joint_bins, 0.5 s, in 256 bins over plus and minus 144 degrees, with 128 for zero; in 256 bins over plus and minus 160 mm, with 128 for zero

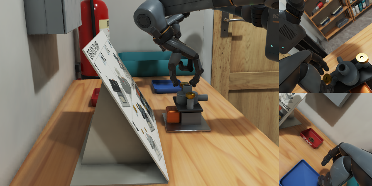R joints 71 89 -54 120 -102 72 -128, 509 -189 170, -1 0 -100, 100 0 -1, 14, tips 17 26 124, 25 67 125, 6 44 75, -13 40 66. L joints 99 44 -93 73 135 -109 -137, 552 149 112, 0 -1 -100, 100 -7 0, 36, tips 17 -20 123, 26 -73 125, 6 -72 124, -13 -40 66. Torso joints 515. Camera 858 1059 341, -18 -95 -27, -98 19 -2

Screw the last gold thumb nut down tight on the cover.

128 128 128 128 128 128 128 36 128 128 128 128 128 128 128 128 128 128 128 128 128 145 126 142 138 158 171 96 128 128 128 128 128 128 128 128 128 128 128 128 128
